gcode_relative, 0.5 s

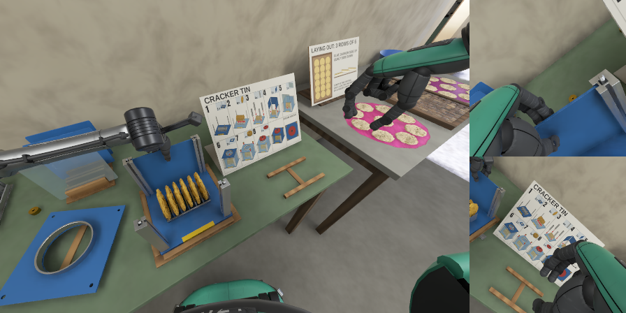R 363 -290 361, 0 1 -100, 88 48 1, 31, tips 15 24 124, 23 70 125, 7 70 125, -10 40 66, -22 39 59. L 498 151 162, 7 2 -100, -92 -39 -7, 9, tips 15 -34 124, 24 -58 126, 5 -58 125, -10 -42 57, -21 -39 54. Base. Head -7 42. Camera 124 -10 544, 67 -9 -74, -12 -99 1

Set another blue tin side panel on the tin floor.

T2 G91 G1 X0.1 Y0.0 Z20.3 A0.0 B0.0 C0.0 S17.4
T2 M100 (middle) 1.0 -1.8 -0.1
T2 M100 (ring) 0.2 0.1 5.0
T2 M100 (little) -0.6 0.1 2.1
